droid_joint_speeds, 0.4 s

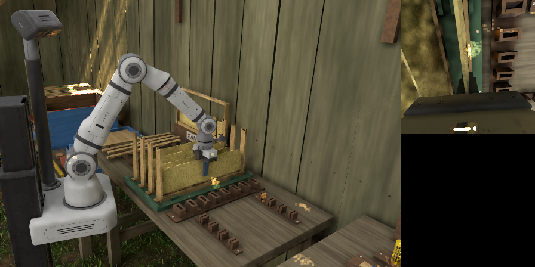R joints 3 24 110 0 46 -19, 551 -24 84, 0 0 -100, 28 -96 0, 2. Torso joints 401. Base. Camera 65 -1247 748, 33 88 -34, 94 -34 3

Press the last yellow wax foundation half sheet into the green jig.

[0.00, 0.01, 0.01, 0.00, -0.02, 0.00, 1.00, 0.000, 0.000, 0.000, 0.000]
